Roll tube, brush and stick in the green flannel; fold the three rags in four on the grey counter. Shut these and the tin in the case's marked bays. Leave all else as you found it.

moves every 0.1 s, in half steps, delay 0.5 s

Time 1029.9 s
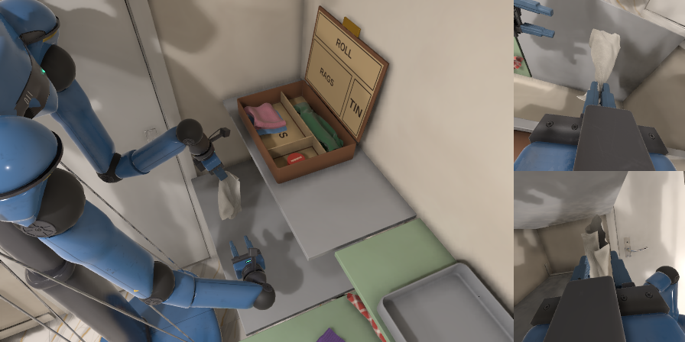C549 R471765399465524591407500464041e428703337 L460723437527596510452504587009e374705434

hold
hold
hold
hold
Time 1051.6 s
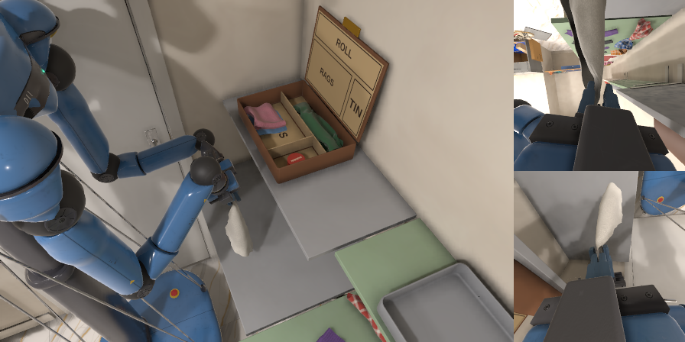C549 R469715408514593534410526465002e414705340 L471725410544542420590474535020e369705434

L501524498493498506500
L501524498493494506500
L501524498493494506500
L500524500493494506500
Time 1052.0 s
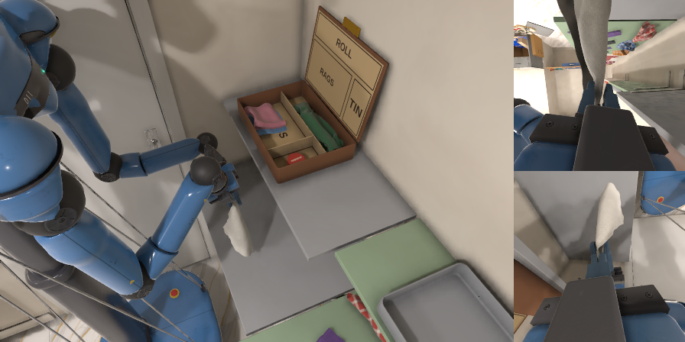C549 R469715408514593534410526465002e414705340 L472729409541540418591479535020e371705435

L502524501493492506500
L500524500494492504497
L501524498494492504509
L501524498493492506500
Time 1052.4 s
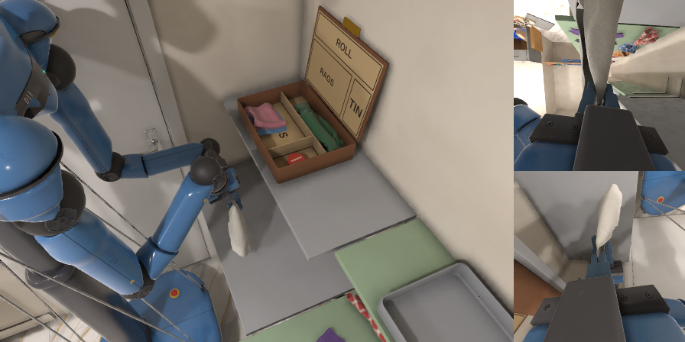C549 R469715408514593534410526465002e414705340 L472735409541538417591485538020e372705435

L500524500492492505500
L498524499494494504500
L498522499494494504500
L498518499494494504500
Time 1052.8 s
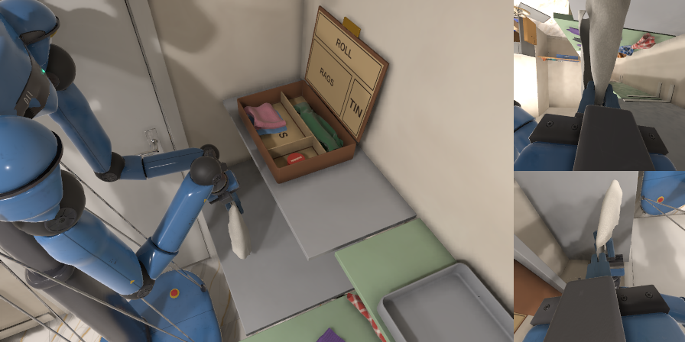C549 R469715408514593534410526465002e414705340 L473740409544535417590491544020e371705435

L500514500497496503500
L500510500497496501500
hold
hold
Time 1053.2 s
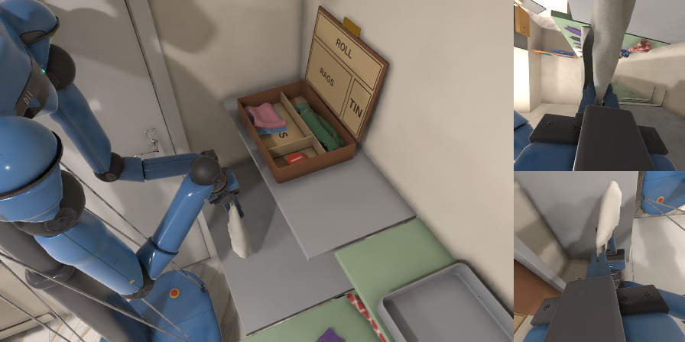C549 R469715408514593534410526465002e414705340 L473746409547532418587497549019e371705435

hold
hold
hold
hold
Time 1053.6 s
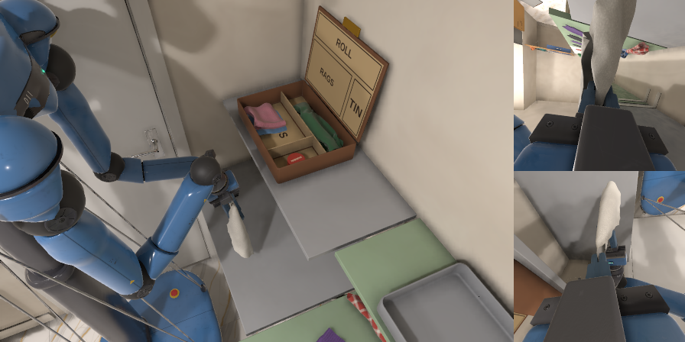C549 R469715408514593534410526465002e414705340 L472749409549531419586500552019e371705435

L499506502500500500503
L498514506500500500509
L495522509502498501500
L493526512502496501516
L490528513
L490524513500496500500
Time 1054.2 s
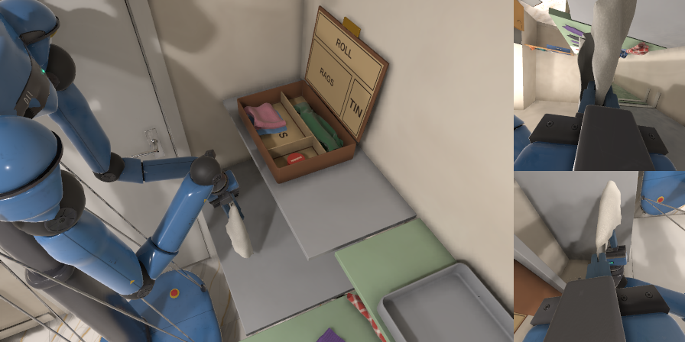C549 R469715408514593534410526465002e414705340 L472749409549531419586500552019e371705435

L490522513500494500500
L490522515501492503503
L488520519501492503500
L486518520502492501500
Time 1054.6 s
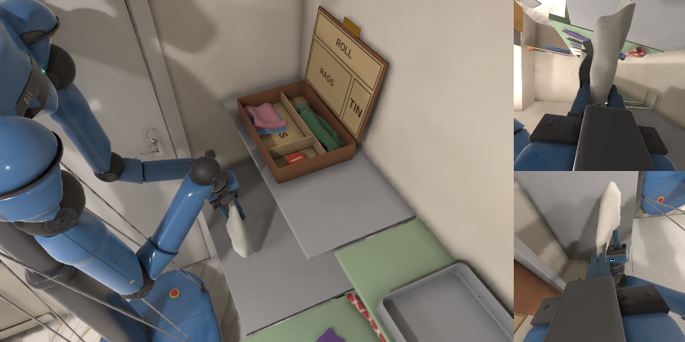C549 R469715408514593534410526465002e414705340 L471753410550531419585500553035e371705435

L483518521502490501500
L481518521504490501500
L482516519504490501500
L480514518501490503503
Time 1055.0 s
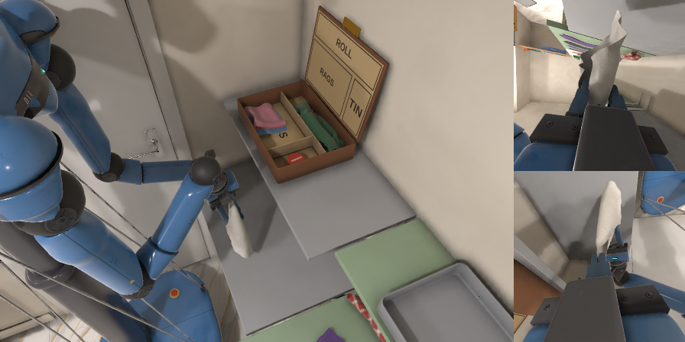C549 R469715408514593534410526465002e414705340 L469758414553532422583500557038e370705435

L480512518501490503500
L479512515502488501500
L477512515504488501500
L476512512503488503500
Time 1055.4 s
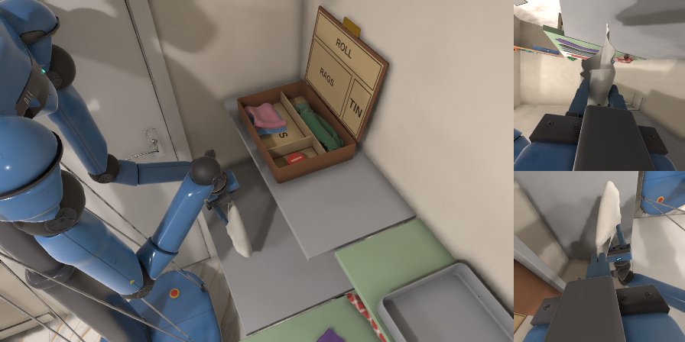C549 R469715408514593534410526465002e414705340 L466762418558534426578500562038e367705433

L479508511501490503500
L479506509502492501500
L484504507502492501500
L488504504
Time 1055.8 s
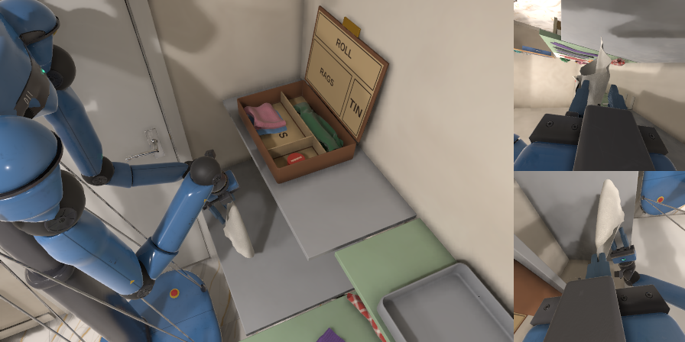C549 R469715408514593534410526465002e414705340 L461765422564535432573500568038e362705431

L495502502500498500500
hold
hold
hold
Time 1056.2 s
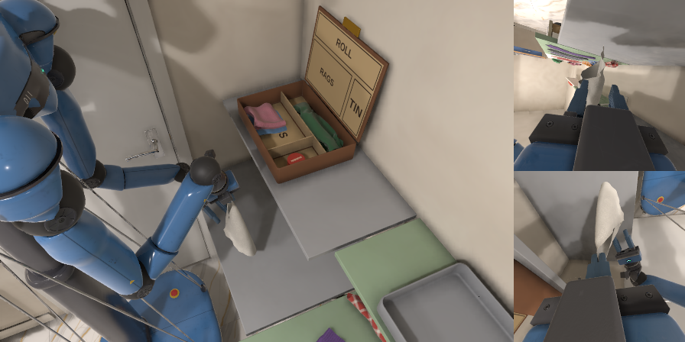C549 R469715408514593534410526465002e414705340 L456767425568538437568500574041e357704428

hold
hold
hold
hold
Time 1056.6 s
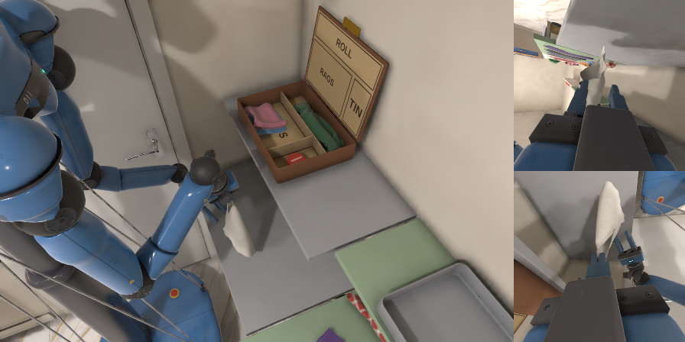C549 R469715408514593534410526465002e414705340 L455768426570538439566500575041e356704426

hold
hold
hold
hold
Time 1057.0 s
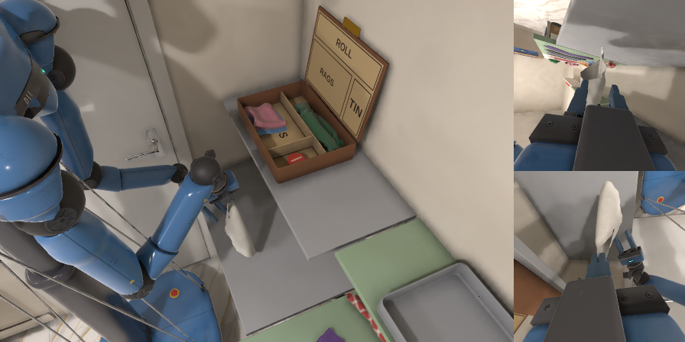C549 R469715408514593534410526465002e414705340 L455768425570538439566500575041e356704426

hold
R494500498501494498500 L502498505500504500500
R487502495500488496500 L502498511500510500500
R479502492496482494500 L504498517502516501500
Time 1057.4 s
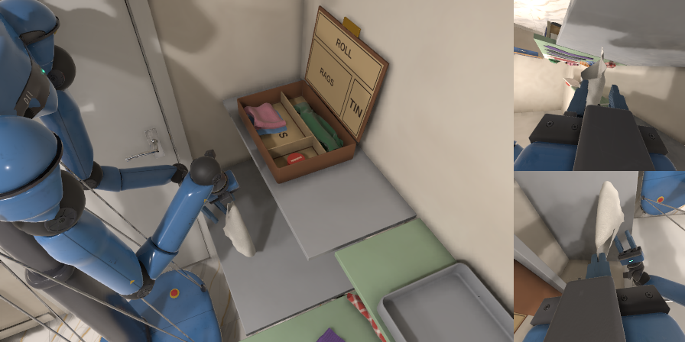C549 R469715408514593534410526465002e414705340 L455768425570538439566500575041e356704426

R476502491497476492500 L505498519501520503500
R472502489495470490500 L507498520501520503500
R470502488496468488500 L506496517502520501500
R470502488496466488500 L505496515502522501500
R474502490494466487500 L505498515502522501500
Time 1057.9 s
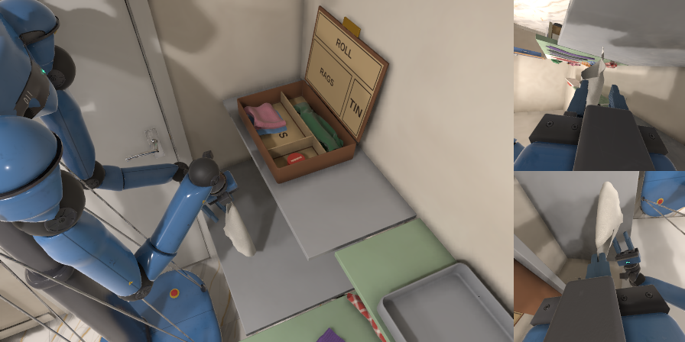C549 R468716408514593535412528461002e413705339 L455768427568538437568500573041e358704427

R479500492494466487500 L506498513504520501500
R487500495494464487500 L505498510503520503500
R493502497493458484500 L503496510501522503500
R498500499492450482500 L505496510502522501500
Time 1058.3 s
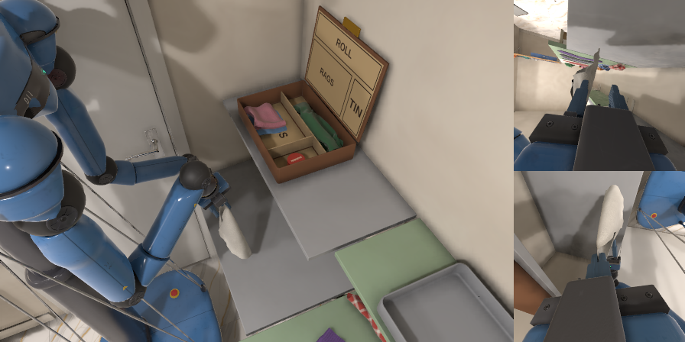C549 R462716406513593535425532443002e409705335 L457767431557539428578500562041e366705433

R500498500493444480500 L505498510504520501500
R500498500493444480500 L503496508504520501500
R500500500493444480500 L502496507504522501500
R500500500492444477500 L502498505504522501500
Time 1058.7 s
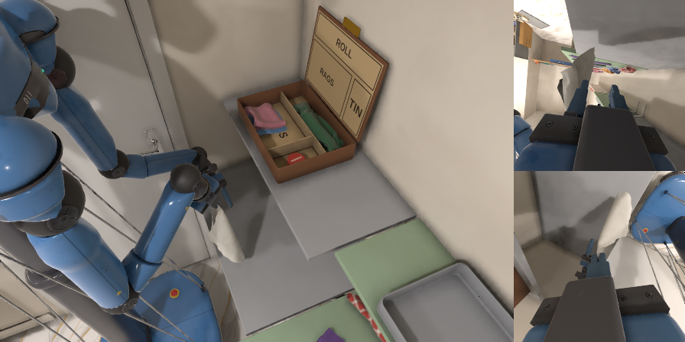C549 R457716404514593535446536424002e406705332 L458767434544541420587500549041e375705439

R500500500492444477500 L500498504502520501500
R500500500491444479500 L499496502502520501500
R500500500493444480500 L498496499502520501500
R500498500493444480500 L498498499503520499500
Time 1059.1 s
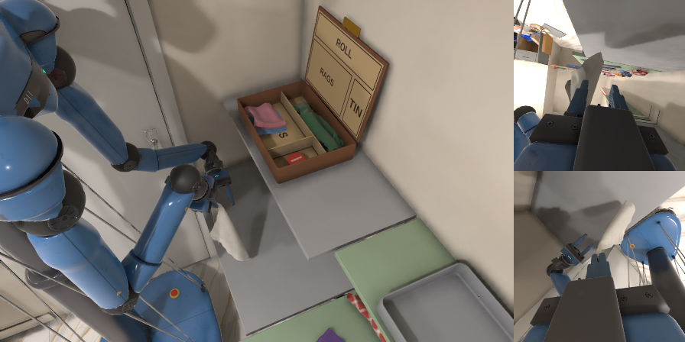C549 R457716404513593535486536408002e406705331 L458766436531543415594500534041e383703444

R498498499492444477500 L498498499502522501500
R500500500492444477500 L499498497500522500500
R500500500491444479500 L500498496500520500500
R500500500493444480500 L500498496502520501500
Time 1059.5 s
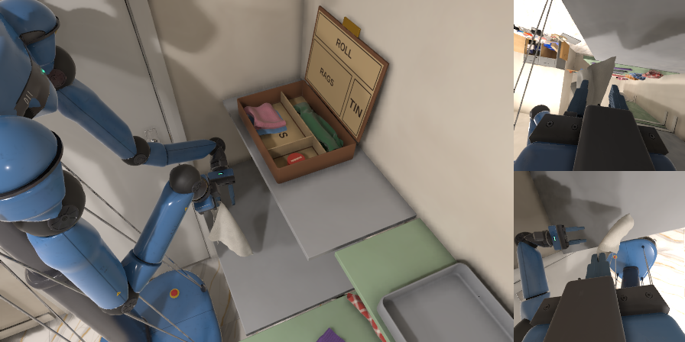C549 R457717404513593534532529410002e406705331 L459766437516545412598500519041e390701449

R500500500493444480500 L498498495502520501500
R500498500491444479500 L498498493501516498500
R500498500492444477500 L500498496501512498500
R498500499492444477500 L499498497502508501500
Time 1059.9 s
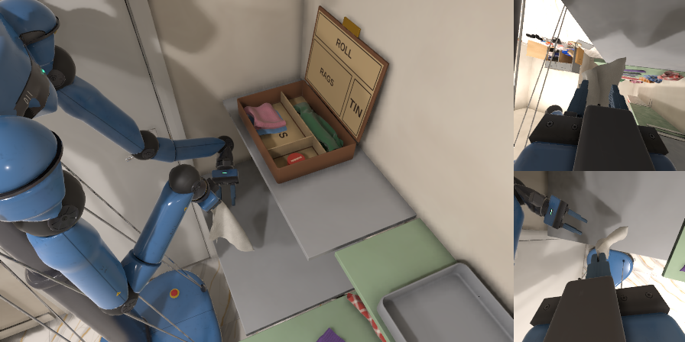C549 R457717404514593535570515431002e406705331 L458765436502546411600500502041e398698452

R498500499491444479500
R500498500493444480500
R500498500493444480500 L500500500
R500500500491444479500
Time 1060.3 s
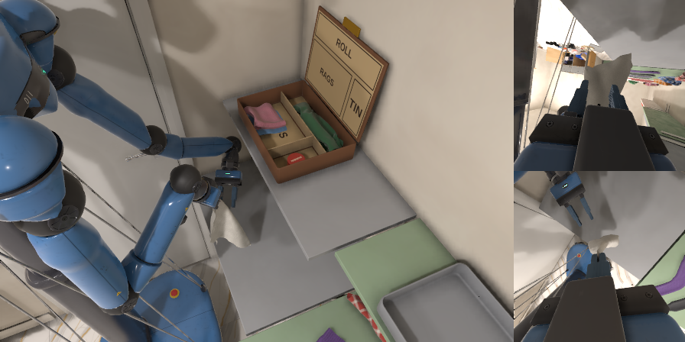C549 R457716404513593534594499466002e406705332 L458765435490546412599500488041e405695454

R500500500492444477500
R500500500493444478500
R498500499493444480500
R498500499491444479500
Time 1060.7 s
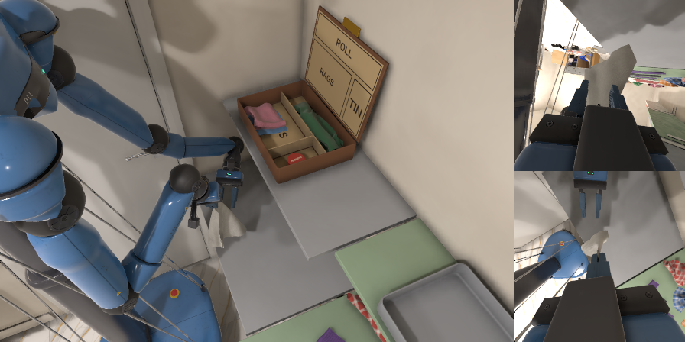C549 R457716404513593535598483508002e406705331 L458765435486547413599500485041e406695454

R500498500492444477500
R500498500492442477500
R500500500491442479500
R500500500493444480500
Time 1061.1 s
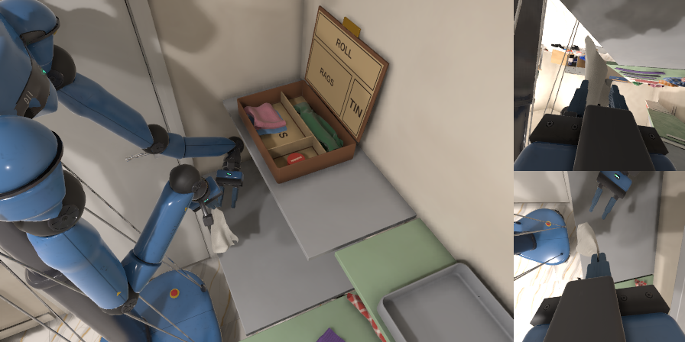C549 R457717404514593535582470549002e406705331 L458765435487547413599500485041e406695454

R500500500493446480500
R500500500493448480500
R500498500492452482500
R500498500493456484500
